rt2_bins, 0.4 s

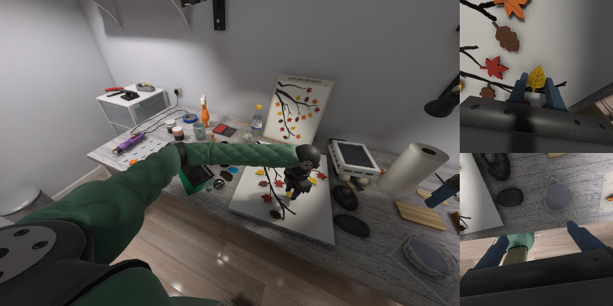R 523 -424 1040, 0 0 -100, 0 -100 0, 110. L 604 -71 821, 0 0 -100, -83 -56 0, 33. Base. Head 21 41. Camera 140 25 1397, 70 27 -66, 35 -93 -1

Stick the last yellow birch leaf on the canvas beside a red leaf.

0 128 128 128 128 128 128 0 128 129 127 128 128 128 253 128 128 128 128 128
